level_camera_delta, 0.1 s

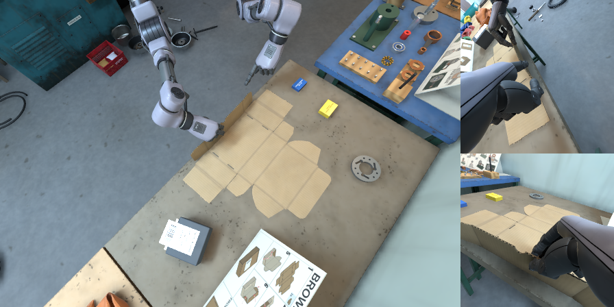R -81 739 387, 33 89 32, 85 -13 -51, 0, tips 15 41 124, 21 54 125, 5 51 126, -12 42 56, -28 39 51. L 106 701 623, 11 99 11, 64 -15 75, 0, tips 33 -78 95, 30 -144 96, 5 -40 64, -11 -38 59, -27 -35 56. Base. Camera 802, -5 93 35, 100 5 0

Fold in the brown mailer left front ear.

R501513500502500502500t506540477i498481491m500479487r500499500l500500500 L497500501501500500500t500500500i500498498m500500501r500500500l500500501 B500500500
